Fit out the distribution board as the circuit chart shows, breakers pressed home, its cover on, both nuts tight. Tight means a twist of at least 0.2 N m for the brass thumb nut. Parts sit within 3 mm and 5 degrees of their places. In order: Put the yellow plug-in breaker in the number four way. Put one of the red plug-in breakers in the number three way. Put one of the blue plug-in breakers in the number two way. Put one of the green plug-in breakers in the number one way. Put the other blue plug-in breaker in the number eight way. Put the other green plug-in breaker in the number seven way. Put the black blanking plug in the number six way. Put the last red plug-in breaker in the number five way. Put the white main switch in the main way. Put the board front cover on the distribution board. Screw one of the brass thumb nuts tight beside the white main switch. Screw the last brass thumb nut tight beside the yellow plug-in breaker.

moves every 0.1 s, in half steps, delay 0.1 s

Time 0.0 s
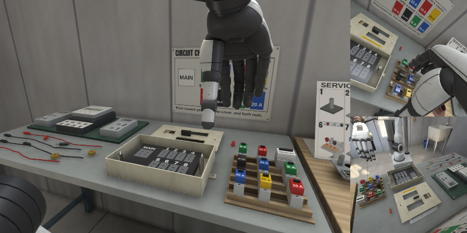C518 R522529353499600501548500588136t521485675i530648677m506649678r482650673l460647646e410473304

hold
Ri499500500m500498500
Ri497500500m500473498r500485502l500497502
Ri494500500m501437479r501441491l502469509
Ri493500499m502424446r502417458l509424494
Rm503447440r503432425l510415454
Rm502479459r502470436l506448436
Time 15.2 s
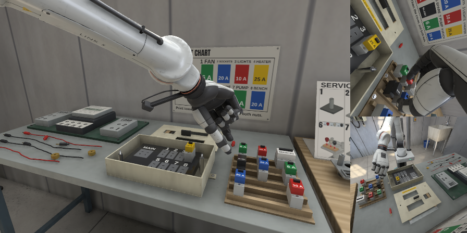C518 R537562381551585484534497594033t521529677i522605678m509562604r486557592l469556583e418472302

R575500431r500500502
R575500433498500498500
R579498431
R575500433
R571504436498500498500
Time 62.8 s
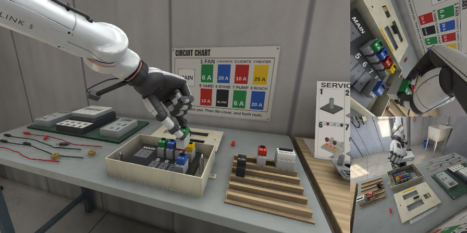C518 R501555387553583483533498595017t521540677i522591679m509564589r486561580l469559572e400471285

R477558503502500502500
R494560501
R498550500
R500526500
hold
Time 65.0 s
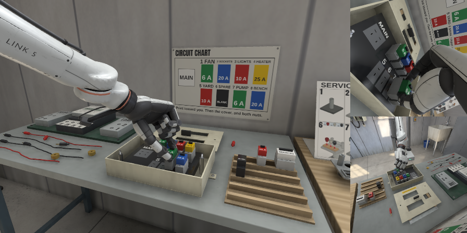C518 R494573388553583483532499595017t521540677i522591679m509564589r486561580l469559572e403471289

R498504498
hold
R498500500
hold
hold
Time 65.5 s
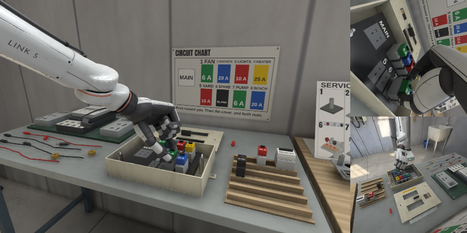C518 R494574388553583483532499595017t521540677i522591679m509564589r486561580l469559572e403471289

R500506498502500498500t501519495i503480494
R500516498t501516496i503483495
R500522498502500500500t501515496i502484495
R502524498t501513497i502486496
R504530497t502513497i502487496
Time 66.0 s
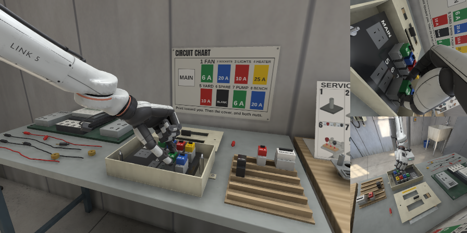C518 R494576388553583485532497595017t520539677i522590678m509564589r486561580l469559572e403471290

R504536497t503513498i502488497
R505536495t504512498
R505534495i502489497
R505520495
R503508494t505511498
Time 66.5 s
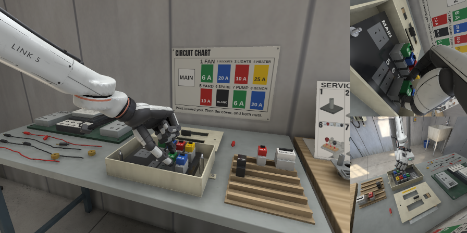C518 R494577388554583485533496594017t517539676i521590678m509564589r486561580l469559572e404470291

R502500496
R501494496
R500494498
R500494498
Rt501510498
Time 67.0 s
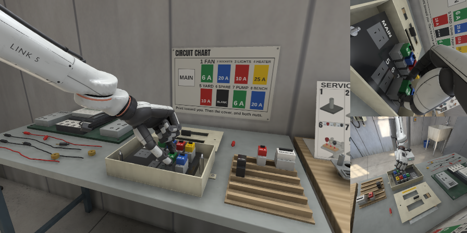C518 R494576388553583484532497595018t520539676i522591678m509564589r486561580l469559572e403471290

hold
Rt501508499i501492498
R498498498t500503500i500497500
R500496498t500499500i500501500
R500476498i500501500
R506452499t500498499i500501499
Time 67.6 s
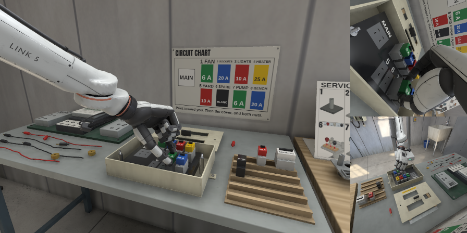C518 R494576388553583484532497595019t520538677i522592679m509564589r486561580l469559572e403471290

R525440497t500497500i500502500
R547444496t500494500i500507500m500498504r500498503l501498503
R573464493t501491500i500511500m500499506r500496505l500498505
R590486493t501494500m500499508r500497509l501497508
R596498492500502500500i499505500m500500509r500500506
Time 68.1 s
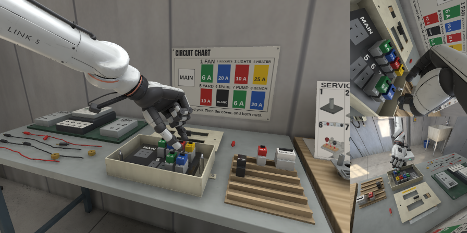C518 R504563387553584485532497595029t521531676i522600678m509563593r486559583l469558575e403471290

R598498492500502500500m500500508r500500504l500500504
R600498493m500499507r500500503l500500502
R598500492r500500503l501500502
R598502492498500498500r500500503l501500502
R590506491r500500503l501500502
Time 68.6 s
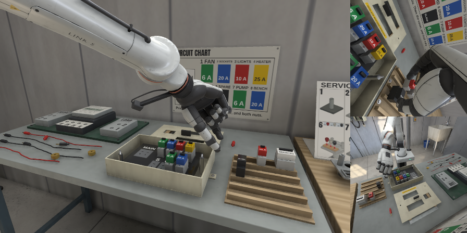C518 R531563386551584484533498594034t521528676i521605678m509561604r486558591l469556582e416472301

R565516494500500498500
R541524495l500499501
R516518498
hold
hold
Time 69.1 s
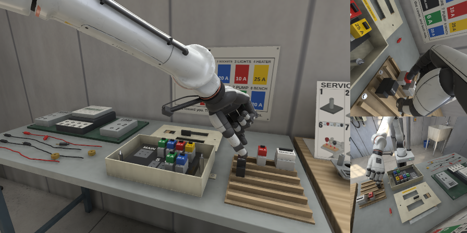C518 R547567385551584483533499594034t521528676i521605678m509561605r486557594l469555585e427475308

R498498498
hold
R500504498t500502500i500496500
R500526500t500505500i500494500
R502548500i500494500
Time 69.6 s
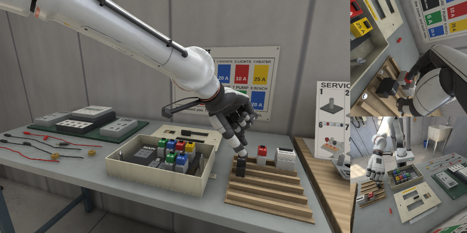C518 R547568385552584484533498594032t521529676i521603678m509561605r486557594l469555585e427475307

R500550500t500504500i500494499
R498538498t500503500i500494499
R498518498t500503500i500495500
Rt500504500
R498500500t500504500i499496500
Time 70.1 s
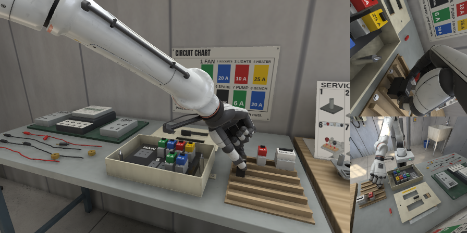C518 R547578385552584483533498594022t521535676i522595678m509561605r486557594l469555585e431476310

Rt500504500i500494500
Rt500505500i500494500
Rt501505500i500499500
Rt501503499i500494498
Rt502511497i502487496m500500497r500500497l501501497
Rt502518495i503480494m500500495r500500496l501501496
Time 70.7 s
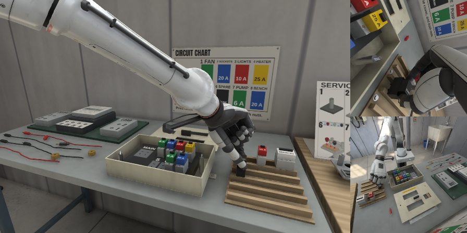C518 R547578385552584483533498594018t520538677i521593679m509562605r486557594l469555585e431476310

R498496498t503520495i503479494r500500496
R498474498m500500495r500500496l501501496
R500448498t502517496i503483495m500500496r500500496
R498426500t501515496i502486496m500500496r500500496l501501497
R490418499t501509498i501492498m500500496r500501496l500501497
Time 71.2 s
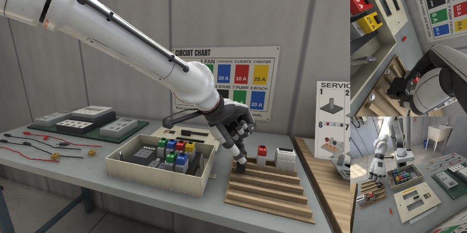C518 R547572385552584484533498594016t521539676i522590678m509562598r486557587l470557579e429476309

R470424500m500500496r499501496l500501497
R447436503t501510498i501490498m500500496r499501496l500501497
R423460506500500502500t501512497i502488497m500500496r499501497l500501497
R406484508t501514497i502486496m500501497r500501497
R400498507t501516496i502484495m500502498r500502498
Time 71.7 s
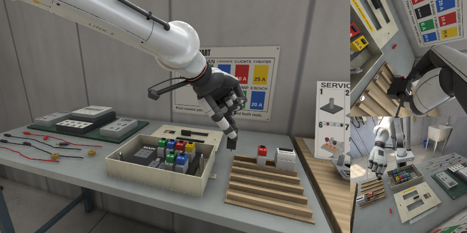C518 R536555386552584484533498594017t521539676i521591678m509562592r486558582l469559574e418472302

R398500507t502518496i503482495
R400500509t502520495i503481494m500501499r499502499
R398500511
R398500509
R400502509502500502500
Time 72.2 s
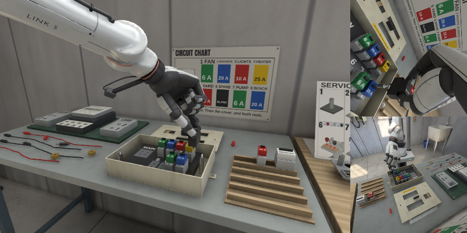C518 R509554389552584484533498594017t521539676i521590678m509564589r485561580l469559573e404471291

R408514508
R423530506499500504500
R449550506
R477560503
R492560501
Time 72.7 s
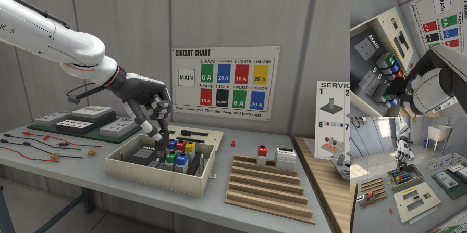C518 R487560390552584484533497594017t521539676i521590678m509564589r485561580l469559573e399471282

R496548501t501514496i502486496r500501499l500500499
R498526500t501512497i502488497
R500508500t500509498i501491498
Rt501511497i502489497
Rt500509498i501491498
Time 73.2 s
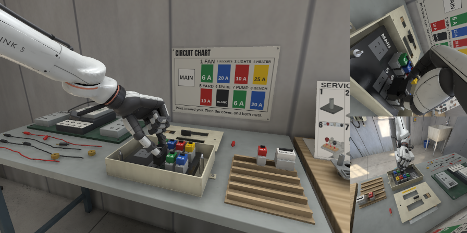C518 R486570391551585484533498594018t521538676i521591678m509564589r486561579l468559572e401471286

Rt501509498
R498502498
R496508499500500498500
R498508500
R500506500
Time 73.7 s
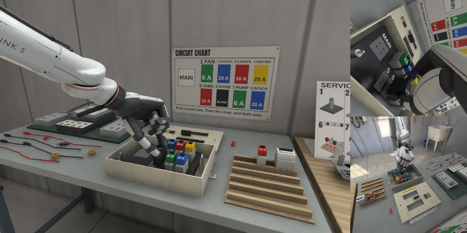C518 R486571391551584484533498594018t521538676i521591678m509564589r486561579l468559572e401471286

R502504498
R504502499
R506502501
R506502501
R504502501
